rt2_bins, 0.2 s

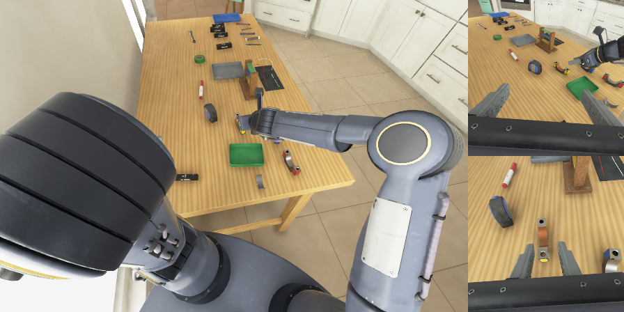R 562 209 97, 57 49 -66, 63 -77 -3, 35. L 253 386 267, 90 -12 -42, -14 -99 -2, 110. Camera 38 31 643, 53 23 -82, 41 -91 0

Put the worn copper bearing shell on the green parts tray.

0 136 143 115 118 133 128 173 128 128 128 128 128 128 0
